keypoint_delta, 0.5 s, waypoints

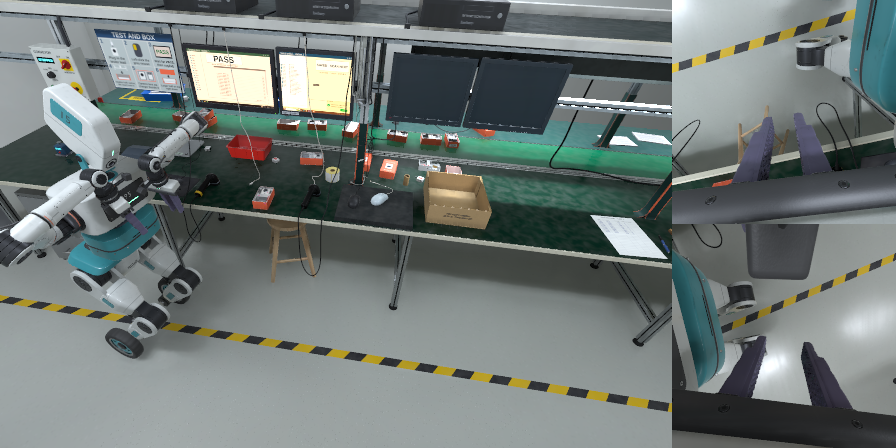R -727 883 1005, 18 97 17, 76 -3 -65, 48. L -658 921 1181, 6 97 22, -96 0 27, 28. Base. Camera 1838, 2 64 77, 100 -3 0

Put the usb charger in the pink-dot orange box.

R502501501499499499499499499 L501500501500500499500500499 B456501451
